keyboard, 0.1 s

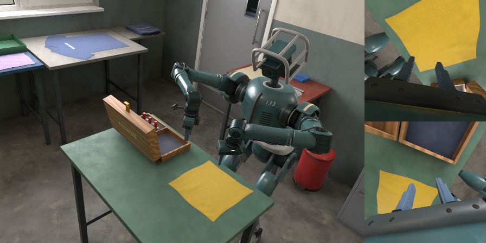R 108 828 1199, -1 100 0, 24 0 97, 47. L 273 827 1017, -2 98 20, -99 0 -13, 48. Base. Camera 988, 5 53 85, 100 -10 0

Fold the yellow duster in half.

R> d4 f3 s7 e3 L> d4 f3 s6 q3
